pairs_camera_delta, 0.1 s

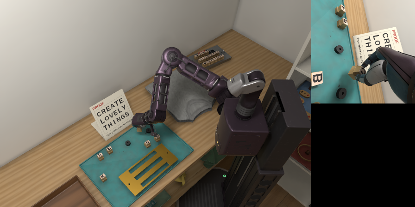R -81 117 1414, 5 38 93, -99 -13 10, 5, tips 12 28 104, 13 54 105, 6 37 54, -9 35 49, -18 35 44. Base. Camera 1246, 1 -65 -76

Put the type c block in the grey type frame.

position x=+2 y=-37 z=+28 rotation rx=-0.1 ry=+0.7 rz=+0.7 grip=-5 thumb thumb_x=+0 thumb_y=+7 thumb_z=-2 index index_x=+1 index_y=-6 index_z=-2 middle middle_x=+0 middle_y=+0 middle_z=+0 ring ring_x=+0 ring_y=+0 ring_z=+0 little little_x=+0 little_y=-1 little_z=+1 | base forward=+0 left=+0 turn_left=+0.0
